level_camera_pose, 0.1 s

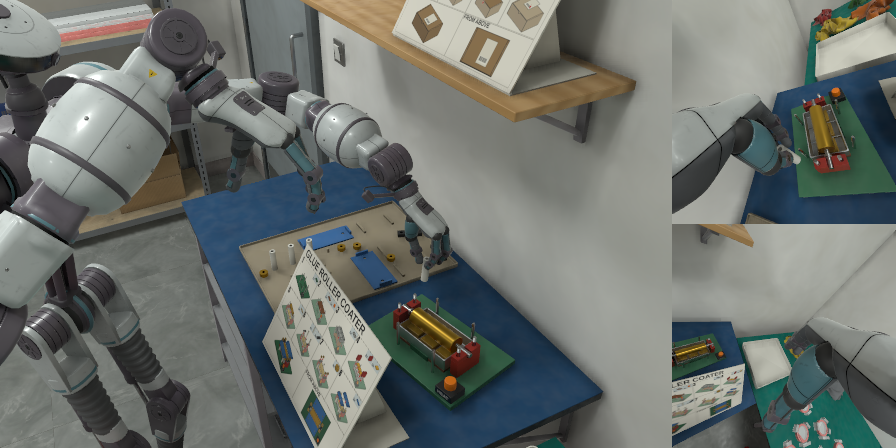R -125 473 809, 0 100 0, 93 0 -38, 119, tips 21 -14 152, 30 130 154, 6 130 155. L 165 923 1199, -1 100 0, -80 -1 60, 7, tips 22 -44 153, 30 -72 154, 5 -72 155. Base. Camera 1118, -3 56 83, 100 6 0
R469618452500600500593500462119t500500500i500500500m500500500 L541731550499600500420499560007t500500500i500500500m500500500 B500500500

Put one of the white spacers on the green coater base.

R469618452500600501593500462119 L546733544500600500421500561000t500495499i500502499m500503499
